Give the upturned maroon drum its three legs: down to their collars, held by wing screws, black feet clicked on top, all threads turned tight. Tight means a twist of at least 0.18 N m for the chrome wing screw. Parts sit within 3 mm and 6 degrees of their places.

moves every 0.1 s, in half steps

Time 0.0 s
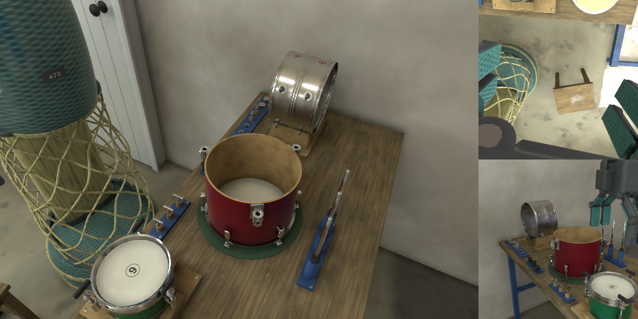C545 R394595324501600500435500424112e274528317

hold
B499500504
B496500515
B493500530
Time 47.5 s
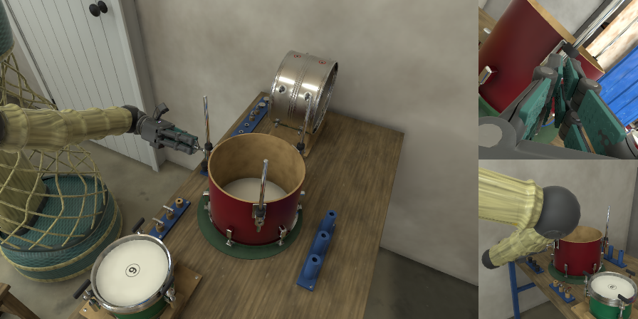C545 R467653422587500451455457421005e384586357

hold
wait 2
R500500500
R503500499
hold
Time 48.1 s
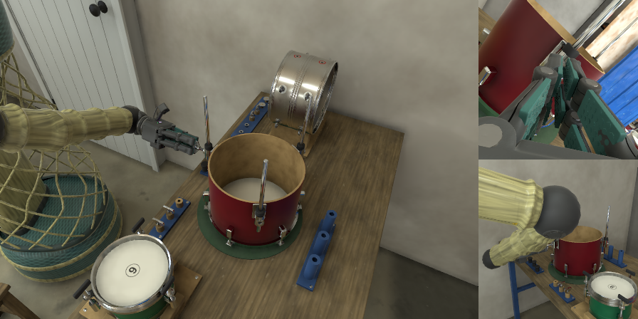C545 R467653422587500451455457421005e384586357

R503498499
R504498497
R505498498
R505498498
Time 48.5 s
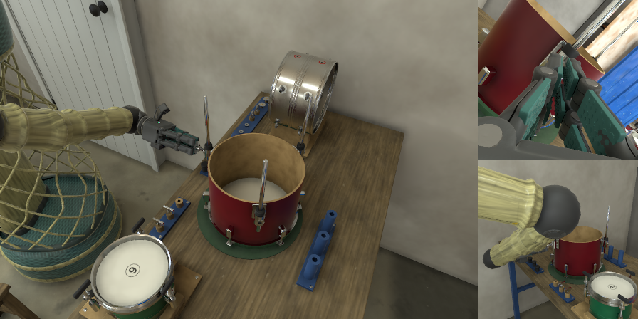C545 R467653421587500451455457421005e384585357

hold
hold
R503500499
R504498500
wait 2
R505496498
hold
R504496497
R504498497
hold
R502498497
R504500497
R504502497
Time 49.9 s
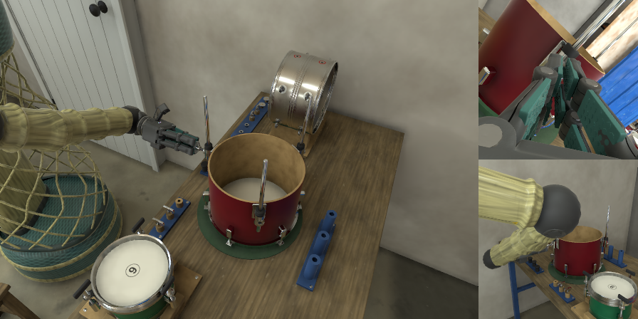C545 R467653421587500451455457421005e384585357

R505502498
R504502500
R506502501
hold
R506500501
R507500504
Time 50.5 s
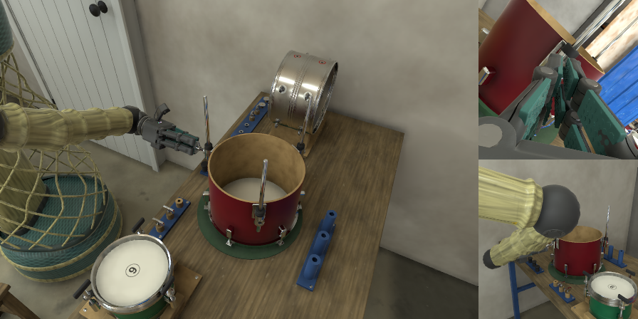C545 R467653421587499451455457421005e384585357

hold
R505496503
R504496500
hold
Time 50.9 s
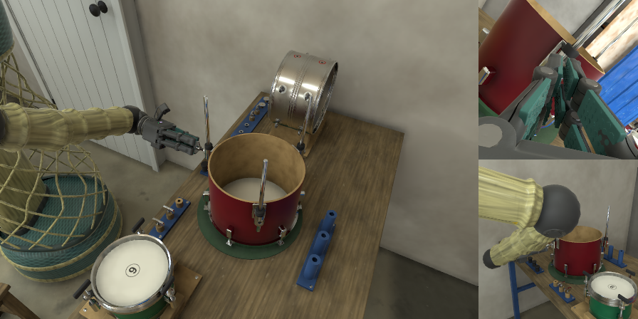C545 R468653422587500451455457421005e384585357

R504496497
R504496497
R502496497501500498500
R504498497
R504496497
R503494495
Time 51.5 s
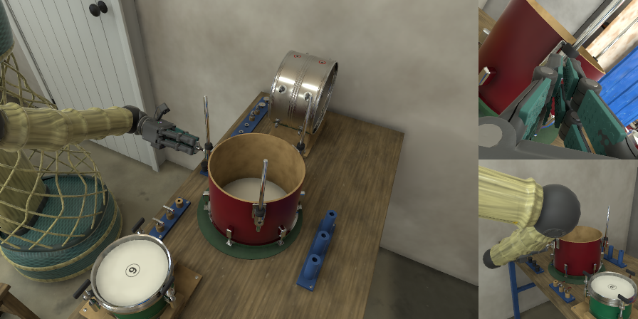C545 R468653421587500451455458421005e384585357

R501496494
R501496494
R501496494
R501496494
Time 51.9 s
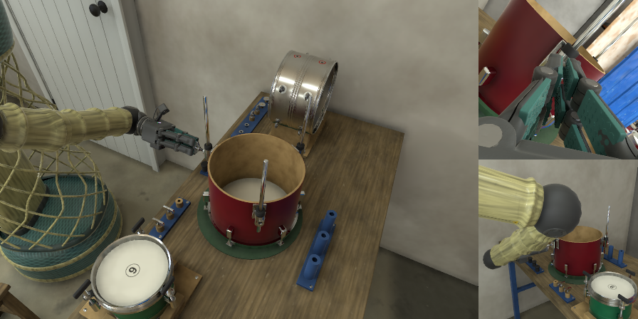C545 R467653421587500451456458421005e384585356

R502498492
hold
R503500495
R503502495
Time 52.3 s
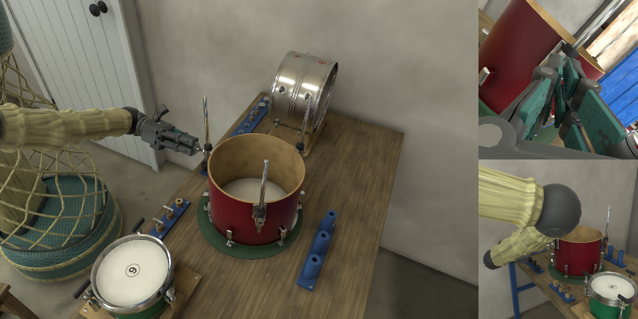C545 R467653421587499451456458421005e384585356

R503504495
R504506497
R504508497
R504512497
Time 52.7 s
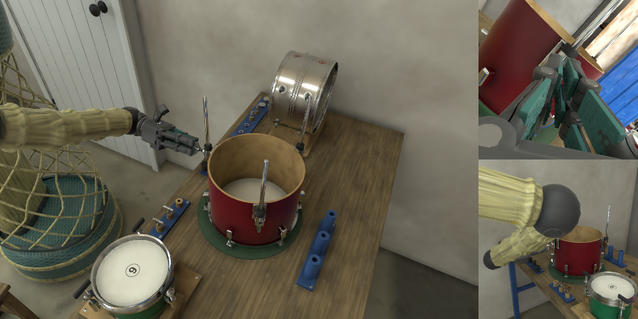C545 R467653421587499451455458421005e384585357

R505512498
R505510498
R504506497
R504500497499498502500
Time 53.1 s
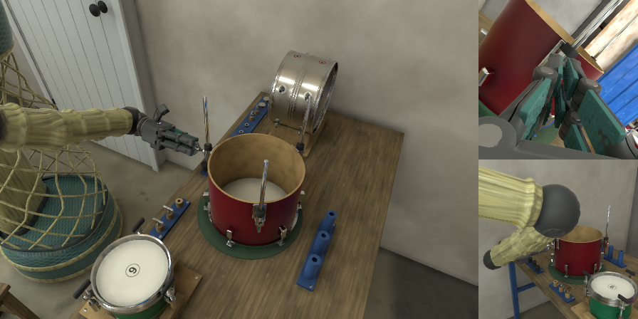C545 R467653421587499451455458421005e384585357

R503496499
R504494497
R504492497500500500500
R502492497
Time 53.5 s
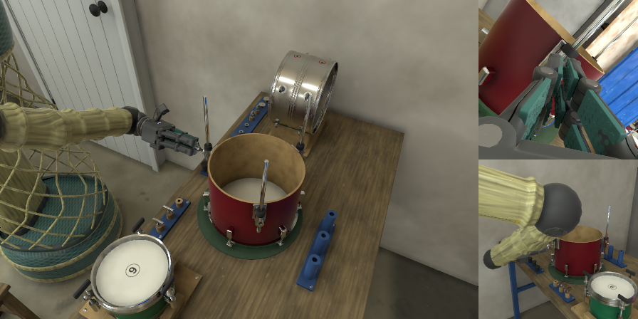C545 R467653421587500451456458421005e384584356

R503494499
R504498500
R504500500
R505498498
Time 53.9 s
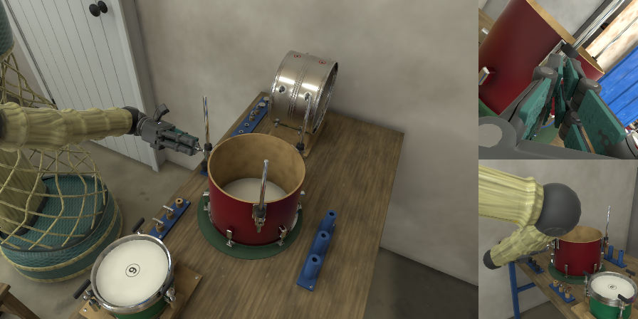C545 R467653421587499451455457421005e384584357

hold
R504500497
hold
R504502497
hold
R504500500
R506500501
hold
R507500504
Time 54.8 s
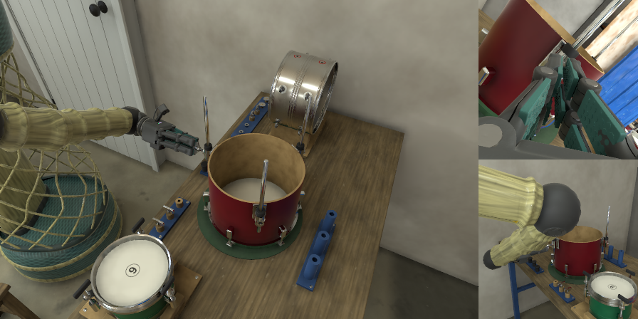C545 R467653421587499451455458421005e384585357

R508498507
R508496507
hold
R505494503
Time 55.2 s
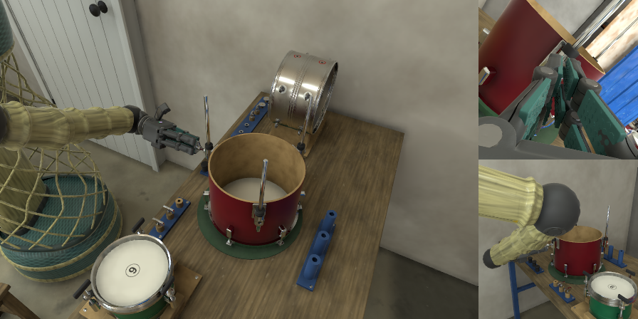C545 R468653422587500451455457421005e385585358

R504492500
R503488499
R499500502500500500500 B500500500
hold
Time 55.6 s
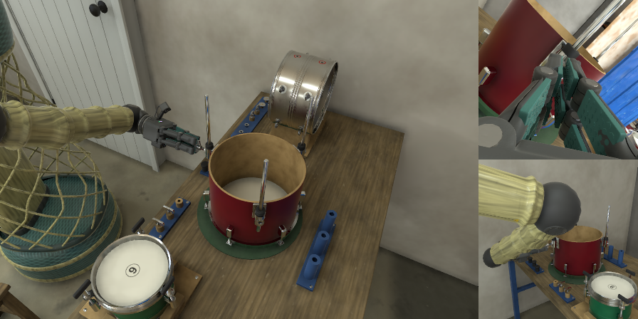C545 R468653422587500451456457421005e385584358

hold
hold
hold
R500498500523500488500
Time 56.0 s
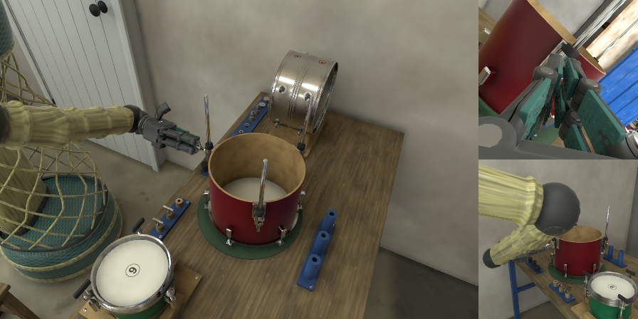C545 R468653422587500451455460420005e385584358

R500498500548500472500
R500500500568500460500e468542484
R500500500581500453500
R500500500586500452500e462546486
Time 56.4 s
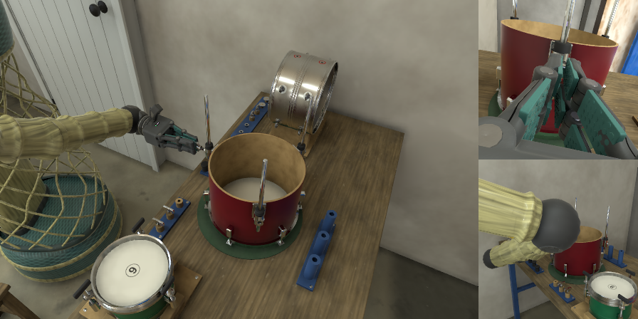C545 R468653422587500451452521415005e379592355

R502500501587502450500
R502500501587500450500e462546490
R502500501587500450500
R500500500587500450500
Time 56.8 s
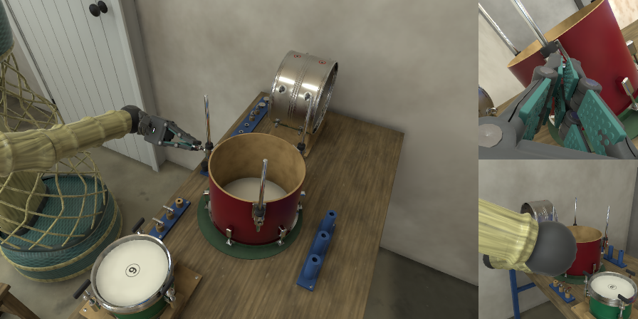C545 R468653422587499450473583451005e371602353

R502500501586500452500e464540494
R502500501573500458500
R502500501557500468516
R500500500533500482500
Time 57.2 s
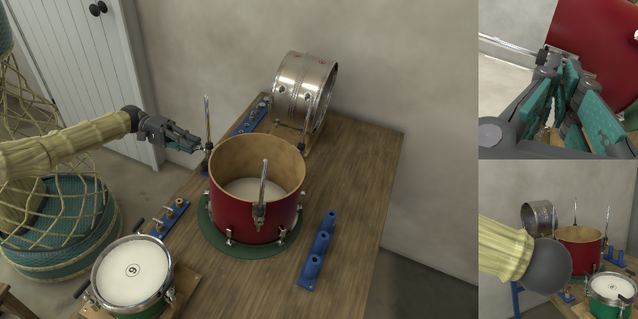C545 R468653422587499450499600498010e365609352

hold
hold
R498498503
R488498509
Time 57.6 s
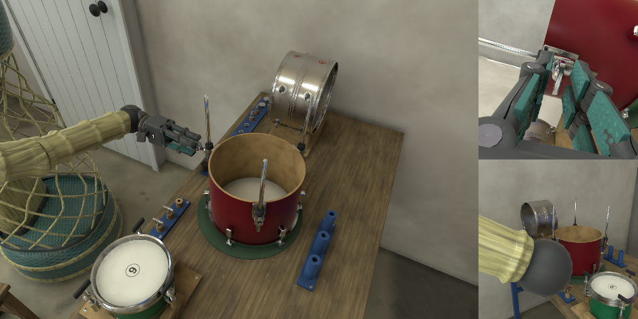C545 R468653422587500450500600499022e365609352

R476498514495496504522
R473496515481488526500e490478476
R480494512465478547500e490452460
R485490506452470562500e495426451
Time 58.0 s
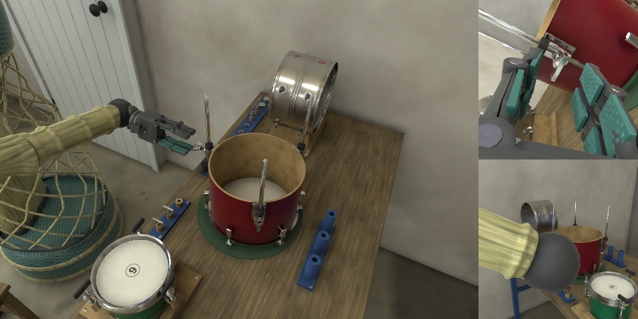C545 R463652425591513460477595480044e363604348

R489490503443464574500e502410451
R493490501441462577500e511404460
R496490500441462577500e519408474
R497488498442464580500e531412490
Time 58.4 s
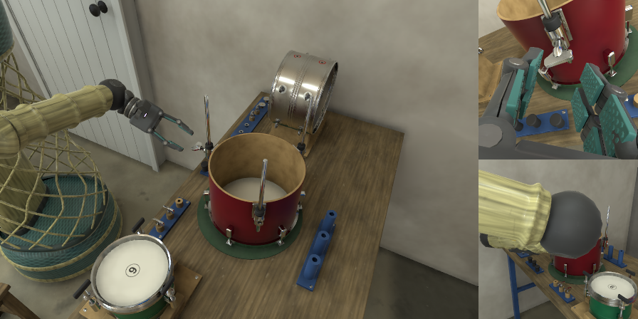C545 R461650425583548470446552434044e366585339

R497488496443464578500e541418504
R499488497451468567500e542434514
R499490497462476552500
R498494499478486531500
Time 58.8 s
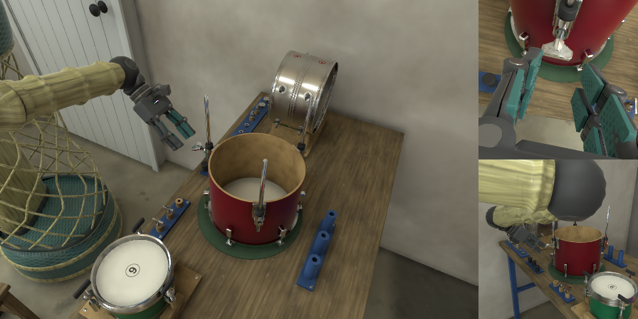C545 R461648424563569466450502413044e374571341

hold
hold
hold
hold
hold
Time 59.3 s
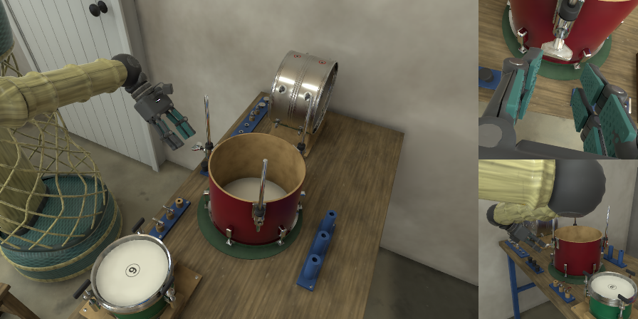C545 R461648424562570465451500413044e375570342

R500500500
hold
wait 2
R503500499500500500460
R504502497500500500460
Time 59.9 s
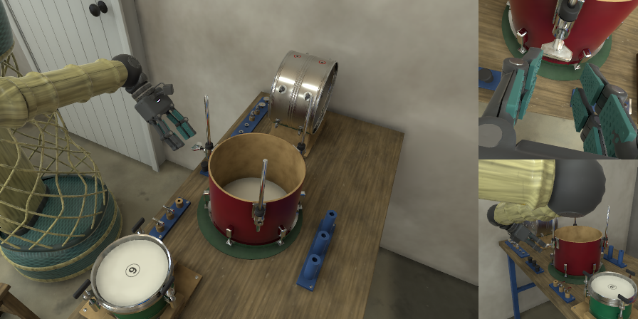C545 R461648424562570465451500413041e375570342

R508502493500500500460
R515500490499500502468
R517498489
R515500490
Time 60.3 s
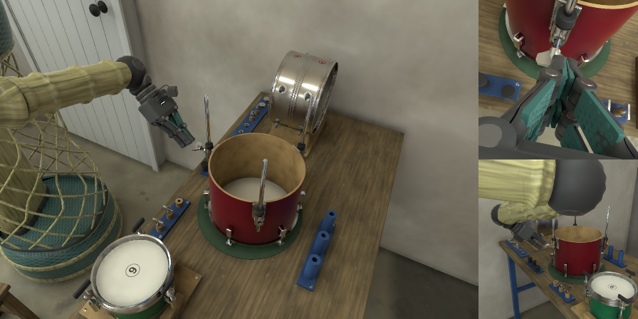C545 R464649421561571465451499413000e375569342

R502510480
R488520473
R487534479e483518490
R496544495
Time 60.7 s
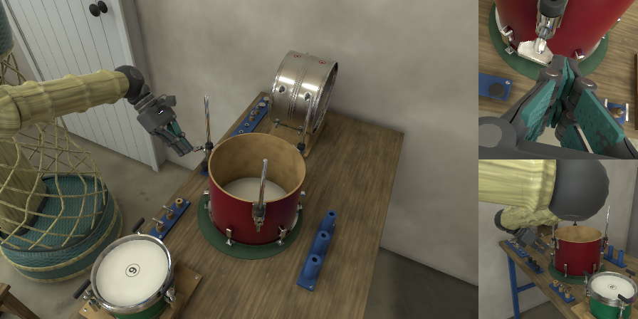C545 R463654417561571465451499413000e372570340

R506546510
R514536524
R518522538
R522506542
